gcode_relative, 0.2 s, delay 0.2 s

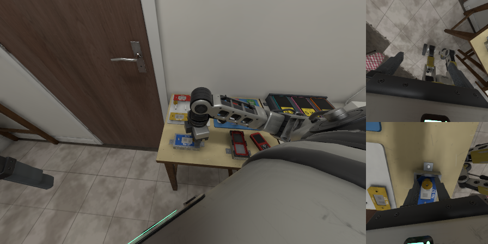R 311 -216 41, 0 0 -100, -96 29 0, 38. L 273 205 252, 0 0 -100, 0 -100 0, 110. Base. Head -30 51. Camera 106 -38 484, 55 -31 -78, -50 -87 0

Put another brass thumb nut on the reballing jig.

T1 G91 G1 X29.7 Y-5.3 Z11.2 A0.0 B0.0 C9.0 S37.6
